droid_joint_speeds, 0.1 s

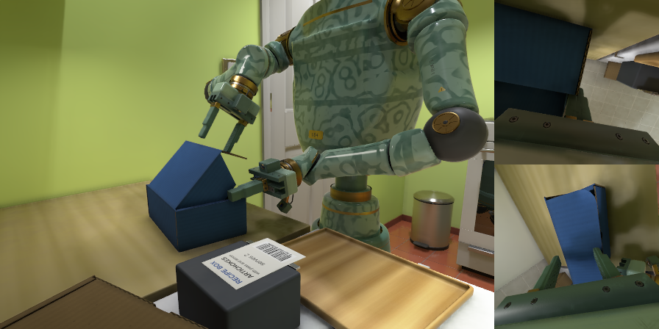R joints 66 9 -77 107 74 -125 34, 468 24 192, 54 3 -84, -84 -3 -54, 62. L joints 33 33 -82 104 -25 -90 127, 482 140 94, 99 6 -15, -6 100 1, 0. Torso joints 359. Base. Camera 743 677 279, -47 -86 -20, -88 48 -3

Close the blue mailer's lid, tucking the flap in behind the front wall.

[-0.08, 0.01, -0.08, -0.22, -0.35, 0.39, -0.33, 0.44, 0.00, 0.00, 0.00, 0.00, 0.00, 0.00, 0.00, 1.00, 0.000, 0.000, 0.000, 0.00]
